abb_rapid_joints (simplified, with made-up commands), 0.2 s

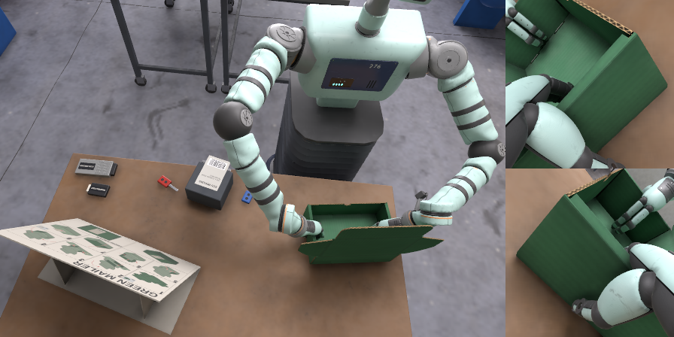R joints 96 46 -124 86 -17 32 72, 476 -109 21, 0 3 -100, -7 100 3, 5, tips 12 33 103, 18 50 103, 3 51 104. L joints 47 43 -47 96 99 -84 -14, 461 129 21, -1 16 -99, -7 98 16, 67, tips 13 0 104, 17 -79 105, 4 -79 105. Torso joints 252. Base. Camera 849 -314 1023, -52 2 -86, -3 100 4
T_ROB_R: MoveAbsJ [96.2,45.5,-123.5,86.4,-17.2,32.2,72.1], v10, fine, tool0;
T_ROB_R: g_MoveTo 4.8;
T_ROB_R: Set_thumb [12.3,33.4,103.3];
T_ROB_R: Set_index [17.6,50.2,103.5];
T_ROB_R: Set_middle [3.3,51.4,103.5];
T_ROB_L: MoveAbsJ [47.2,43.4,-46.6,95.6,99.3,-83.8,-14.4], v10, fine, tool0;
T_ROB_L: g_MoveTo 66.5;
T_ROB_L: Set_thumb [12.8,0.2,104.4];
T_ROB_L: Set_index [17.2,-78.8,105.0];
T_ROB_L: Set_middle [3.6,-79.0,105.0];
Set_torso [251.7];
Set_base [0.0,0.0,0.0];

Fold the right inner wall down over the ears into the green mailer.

T_ROB_R: MoveAbsJ [95.3,45.9,-122.6,86.2,-17.1,32.9,71.1], v20, fine, tool0;
T_ROB_R: g_MoveTo 0.0;
T_ROB_R: Set_thumb [15.3,51.9,94.9];
T_ROB_R: Set_index [17.0,42.7,100.6];
T_ROB_R: Set_middle [3.3,49.3,102.5];
T_ROB_L: MoveAbsJ [47.4,43.1,-47.1,95.2,98.9,-84.1,-14.0], v10, fine, tool0;
T_ROB_L: g_MoveTo 65.8;
T_ROB_L: Set_thumb [12.1,-0.6,104.4];
T_ROB_L: Set_index [17.3,-78.9,105.0];
T_ROB_L: Set_middle [3.4,-78.2,105.5];
Set_base [0.0,0.1,0.0];
